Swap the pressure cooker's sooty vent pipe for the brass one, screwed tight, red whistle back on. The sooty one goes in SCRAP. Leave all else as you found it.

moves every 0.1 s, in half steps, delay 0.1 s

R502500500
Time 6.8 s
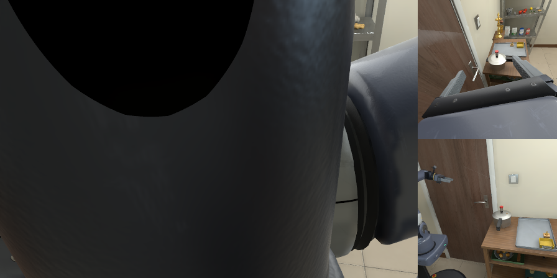C531 R452546337497534594599487508110e537515282

B501498502
B503494507
B507488515
B511482523
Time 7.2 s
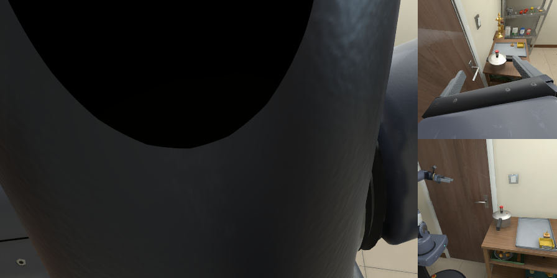C531 R453546336495534594599487510110e540515283

R506498502 B514477530
B518471537
B521466543
B524462549
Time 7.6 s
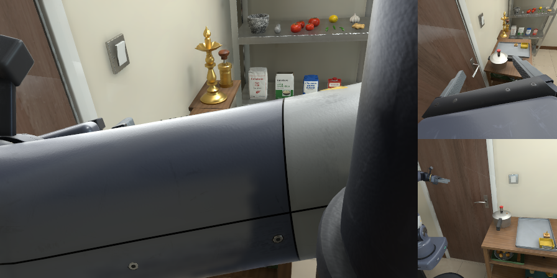C531 R460546331485534593597487520110e552515288

B527458555
B530453561
B533450565
B535448568
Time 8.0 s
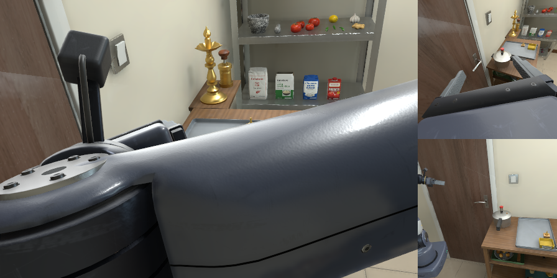C531 R472546325469534589592487537110e570515299

B537444573
B538442577
B538442577
B540441578
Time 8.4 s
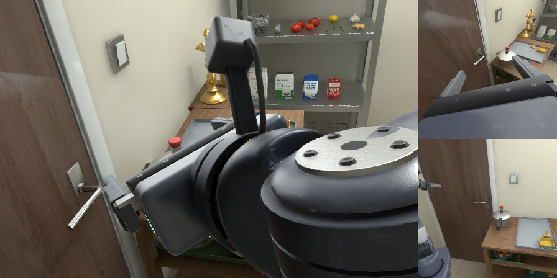C531 R486546321452534581583487555110e584515313

B541439580
B540439579
B539440578
B539442577
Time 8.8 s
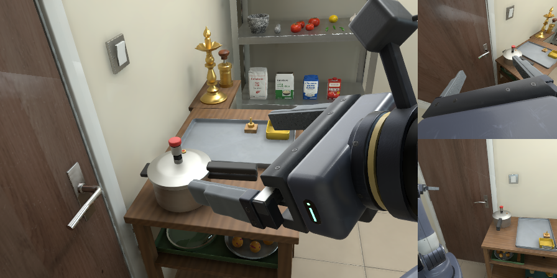C531 R504546320434534567567487573110e601515335

B538444574
B536446570
B534448568
B531453562
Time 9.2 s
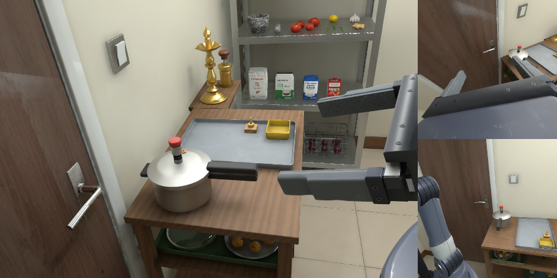C531 R521546324420534548547487587110e613515366

B528457557
B526460553
B522464546
B519469539
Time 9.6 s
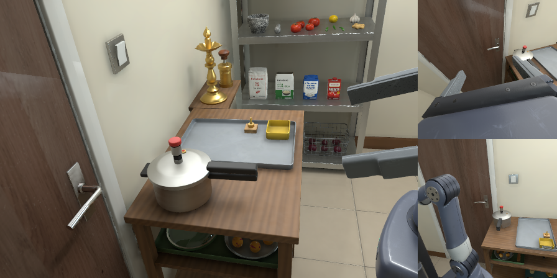C531 R532546328413534535532487594110e616515384

B515475533
B512480526
B508486518
B505491511
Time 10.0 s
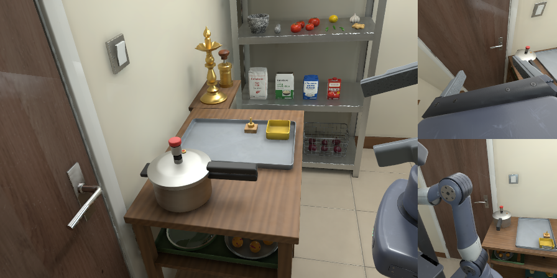C531 R537546331410534528525487596110e616515394

hold
hold
hold
hold
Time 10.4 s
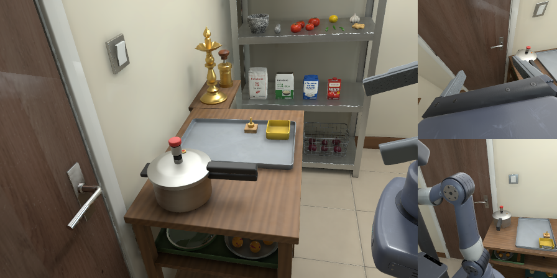C531 R538546331410534527524487596110e616515394

hold
R490506508484510500460
R476516514468520500460
R462524523450532503460
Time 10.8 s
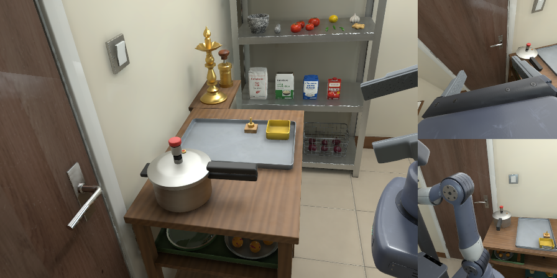C531 R535548332412538529531498595097e615515393

R454530529436542505462
R450532533432548507500
R452530533434550507500
R452530535434554509500
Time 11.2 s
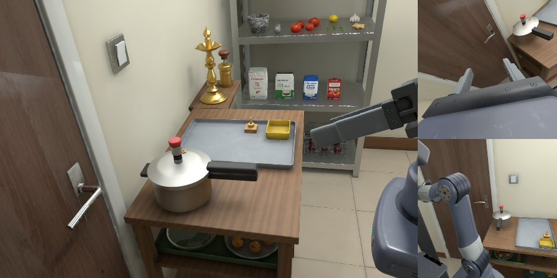C531 R525555339422550537560542569061e612516389

R455530537434554513500
R457530537436556515500
R459528539440558513500
R457526539442560515500
